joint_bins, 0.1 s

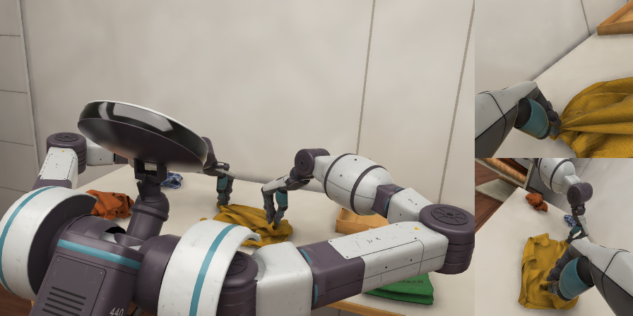R joints 133 50 -88 107 101 -57 -11, 739 -89 889, 2 2 -100, 40 92 2, 0, tips 19 49 153, 31 64 155, 6 58 152. L joints 137 43 -101 92 68 -59 52, 915 175 836, 1 0 -100, -100 10 -1, 0, tips 20 -48 155, 31 -60 154, 6 -63 154. Torso joints 234. Base. Camera -482 -473 1487, 88 37 -30, 40 -92 3

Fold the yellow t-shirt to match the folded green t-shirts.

131 130 123 133 125 131 133 0 128 128 128 128 128 128 128 128 128 130 130 128 132 128 126 130 0 128 128 128 128 128 128 128 128 128 125 128 128 128
